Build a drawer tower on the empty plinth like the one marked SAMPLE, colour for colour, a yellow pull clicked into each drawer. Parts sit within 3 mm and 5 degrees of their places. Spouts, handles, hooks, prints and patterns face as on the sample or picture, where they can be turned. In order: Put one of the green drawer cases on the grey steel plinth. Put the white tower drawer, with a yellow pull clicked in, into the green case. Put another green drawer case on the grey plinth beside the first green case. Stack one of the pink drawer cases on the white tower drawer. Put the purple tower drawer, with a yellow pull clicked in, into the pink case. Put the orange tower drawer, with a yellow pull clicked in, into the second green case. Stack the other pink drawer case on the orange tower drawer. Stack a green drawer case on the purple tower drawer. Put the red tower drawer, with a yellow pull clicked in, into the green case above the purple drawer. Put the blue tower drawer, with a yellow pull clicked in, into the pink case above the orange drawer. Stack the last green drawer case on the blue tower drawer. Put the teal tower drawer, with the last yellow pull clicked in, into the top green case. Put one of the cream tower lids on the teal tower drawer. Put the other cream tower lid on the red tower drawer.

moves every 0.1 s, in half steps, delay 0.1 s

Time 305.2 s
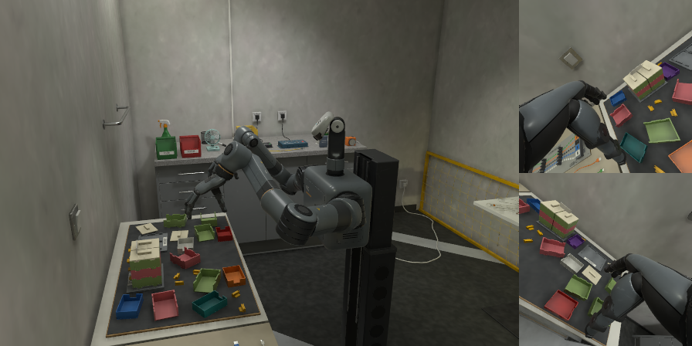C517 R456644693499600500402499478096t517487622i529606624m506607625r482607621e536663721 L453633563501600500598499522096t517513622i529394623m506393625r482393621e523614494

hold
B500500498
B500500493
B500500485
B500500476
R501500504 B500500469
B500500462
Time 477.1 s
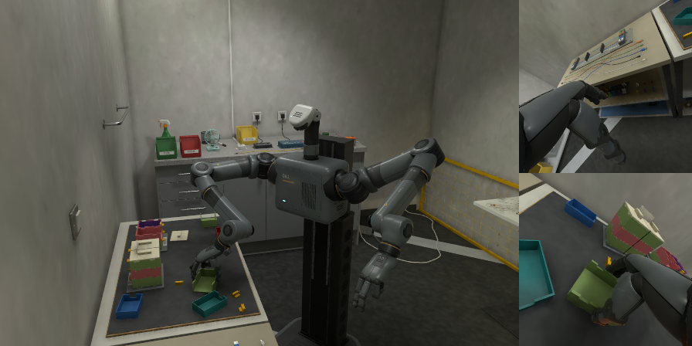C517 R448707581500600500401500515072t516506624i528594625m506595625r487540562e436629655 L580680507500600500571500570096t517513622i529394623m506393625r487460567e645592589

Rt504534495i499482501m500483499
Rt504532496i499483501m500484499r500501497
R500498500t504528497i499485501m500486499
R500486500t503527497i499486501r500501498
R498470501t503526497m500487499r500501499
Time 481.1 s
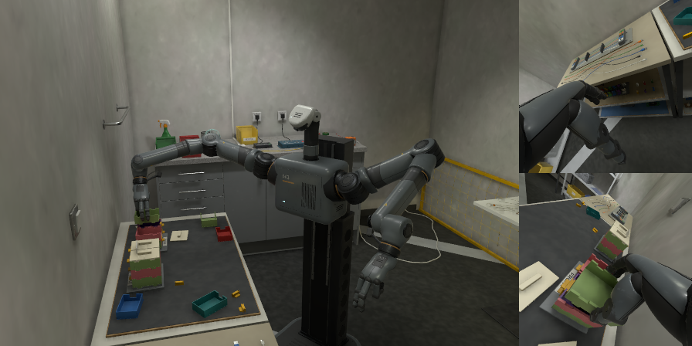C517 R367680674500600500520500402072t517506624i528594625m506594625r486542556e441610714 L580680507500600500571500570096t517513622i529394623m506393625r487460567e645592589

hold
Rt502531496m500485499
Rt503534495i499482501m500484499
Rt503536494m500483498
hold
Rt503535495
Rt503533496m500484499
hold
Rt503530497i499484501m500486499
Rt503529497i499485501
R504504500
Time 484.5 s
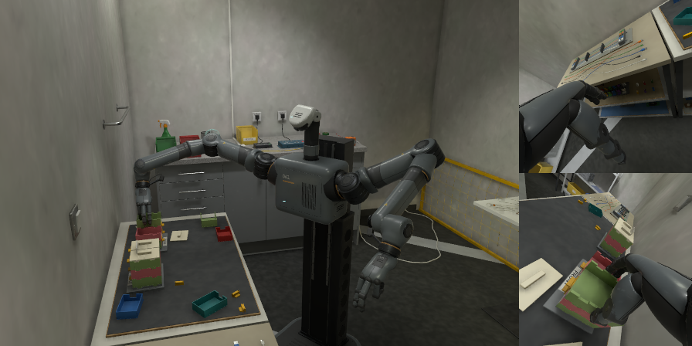C517 R369685674499600500520500402074t516504624i528594625m506594625r486542556e441611715 L580680507500600500571500570096t517513622i529394623m506393625r487460567e645592589

Rt500499500i500503500m500503500
Rt500499500i500503500m500503500
Rt500490499i500505500m500508500r500499504
Rt501486499i501505500m500510500r500498506
Rt501489499i501507499r500498507
Rm500503500r500499506
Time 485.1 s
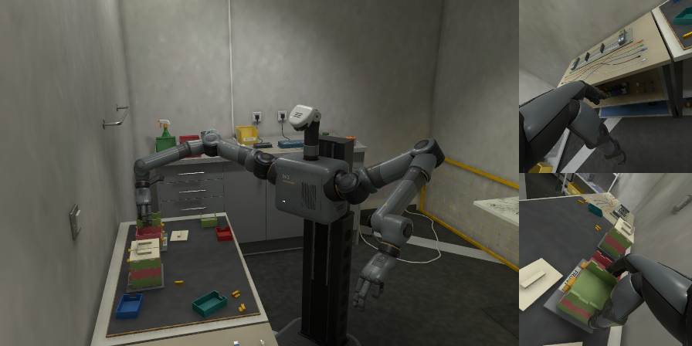C517 R368685674499600500520500402092t516494623i529602625m506603625r487541560e441611715 L580680507500600500571500570096t517513622i529394623m506393625r487460567e645592589

Rm500499500r500500504
Ri500500501m500498500
Rr500500501
Rr500500501
hold
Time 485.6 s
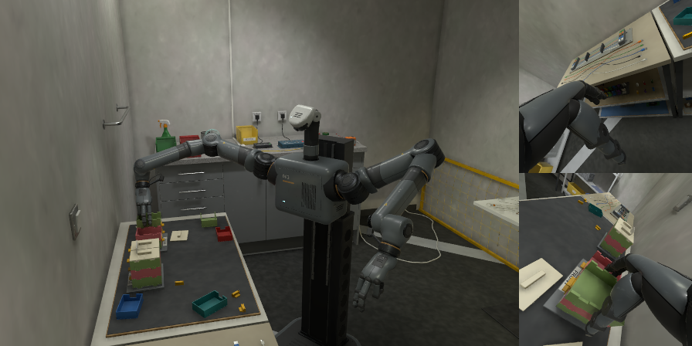C517 R368685674499600500520500402096t517489622i529605624m506605625r487540566e441611715 L580680507500600500571500570096t517513622i529394623m506393625r487460567e645592589

hold
R500486500
R502472499
R509460490500496500500
R521456477500492500500t500502501i500498501m500498500
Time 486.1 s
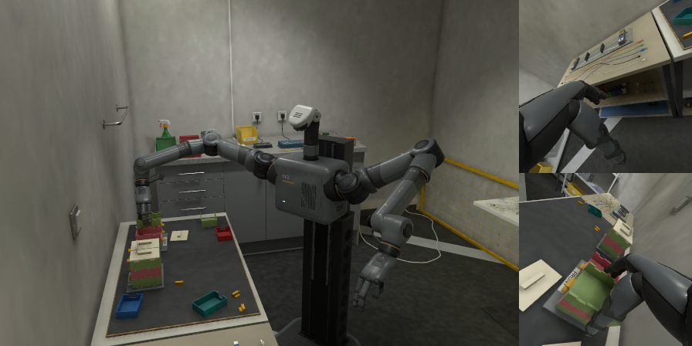C517 R368683674499600500520500402096t517489622i529603624m506605625r487540567e442610716 L580680507500600500571500570096t517513622i529394623m506393625r487460567e645592589

R539464457500484500500t500507501i499493500m500492500
R555476438502478499500t500512501i499489500m500488500
R565486425503474501500t500512501i499490500m500488500
R570492419503470501500i499490500m500488500
R571500419502470499500i499489500m500488500
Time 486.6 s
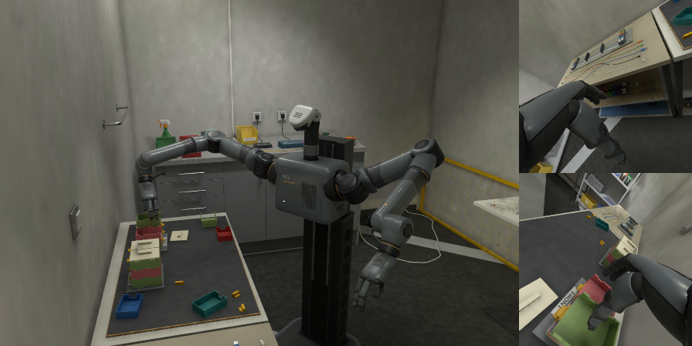C517 R380675661498600501535501406077t517499625i528592625m506594625r487540567e445608720 L580680507500600500571500570096t517513622i529394623m506393625r487460567e645592589

R571506417502470499500t500503498i499490500m500488500
R571508417500470500500t500507499i499490500m500488500
R571510419500470500500t500510500i499489500m500488500e487492471
R572512421500472500500t499511500i499488500m500489500
R571510419500472500500t499511500i499494500m500495500
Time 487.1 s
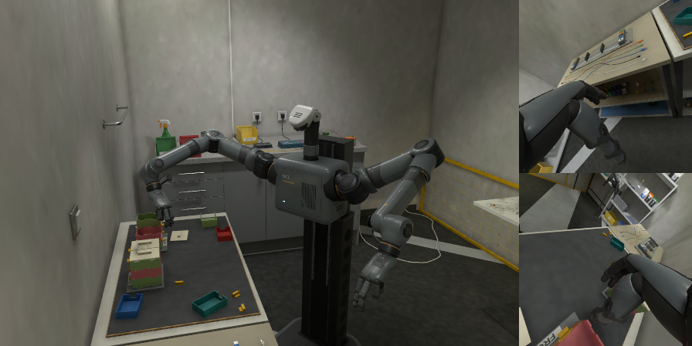C517 R399676639497600502560503420050t517509624i526576625m506575625r487540567e443607716 L580680507500600500571500570096t517513622i529394623m506393625r487460567e645592589

R572512421502470499500t500510500i500496500m500497500
R571512419501470502500t500503500
R571514419501472502500t501506499i500494499m500495499r500500499e479498440
R570514419500472500500t500502500i500499500m500499500r500500501e482494432
R571514419500470500500t500504499i500499499m500499499r500500501
